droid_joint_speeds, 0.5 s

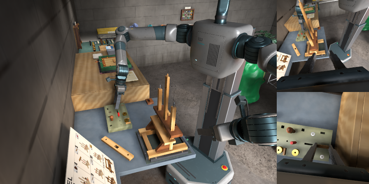R joints 90 53 -119 112 -117 63 -91, 584 -338 44, 23 -9 -97, -35 -94 1, 51. L joints 70 65 -66 89 -50 92 -84, 532 333 268, -27 -70 -66, -94 35 0, 60. Torso joints 793. Base. Camera 1054 623 759, -49 -71 -50, -81 58 -3

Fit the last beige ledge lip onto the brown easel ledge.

[0.14, -0.01, 0.07, 0.10, 0.16, 0.15, -0.01, 0.68, 0.00, 0.00, 0.00, 0.00, 0.00, 0.00, 0.00, 0.53, 0.000, 0.000, 0.000, 0.000]
